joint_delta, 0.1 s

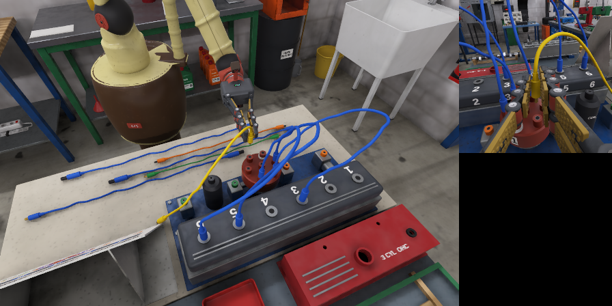R joints -65 1 68 84 -122 66 -22, 488 476 210, 96 23 -15, 23 -97 -1, 13. Torso joints 255. Base. Camera 949 444 659, -65 -3 -76, -2 100 -2

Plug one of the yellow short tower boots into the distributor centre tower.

R541554544442351555575487 B500500500
